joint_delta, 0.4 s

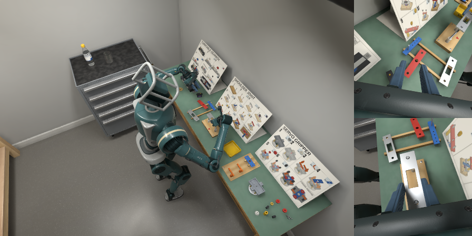R joints 38 29 -31 109 -105 94 -38, 434 -73 120, 0 61 -79, 100 0 0, 35. L joints 23 56 -13 111 -92 73 -33, 469 248 149, 35 -61 -71, -87 -49 -1, 30. Torso joints 422. Base. Camera -142 -837 1427, 21 56 -80, 90 -43 -6

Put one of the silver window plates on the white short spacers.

R454504487482469455460490 B500500500
